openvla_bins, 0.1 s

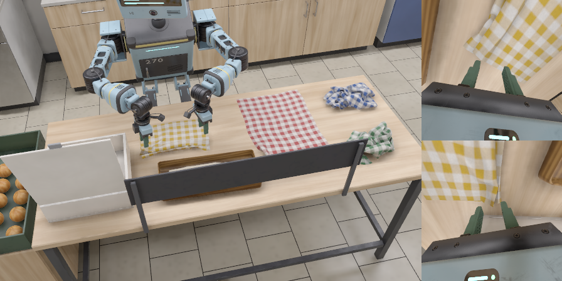R -307 5 1835, -6 73 68, 46 63 -63, 38. L -35 -60 1889, 3 70 72, -44 -63 64, 47. Base. Camera 1386, -3 -70 -71

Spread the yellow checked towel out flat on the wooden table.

125 130 129 126 135 139 81 130 133 127 128 137 138 108 128 128 128
